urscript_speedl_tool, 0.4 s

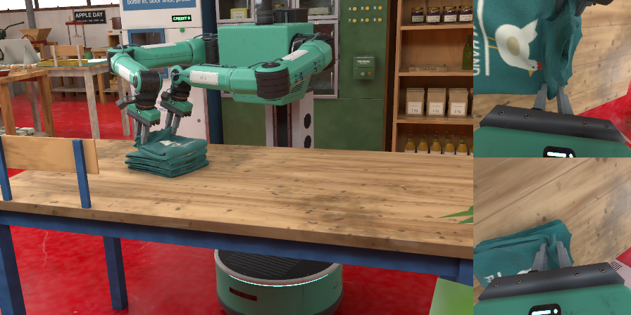R -345 418 1675, -24 95 21, -76 -32 57, 20. L -258 419 1790, -31 94 11, -76 -32 57, 20. Base. Camera 532, -1 29 96, 100 5 0

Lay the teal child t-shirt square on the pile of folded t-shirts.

speedl(in_tool([0.002, 0.037, -0.001, 0.00, 0.00, 0.00]), a=5) # right
rq_move(143) # right
speedl(in_tool([0.001, 0.036, -0.001, 0.00, 0.00, 0.00]), a=5) # left
rq_move(145) # left
set_base([0.000, 0.000, 0.000])
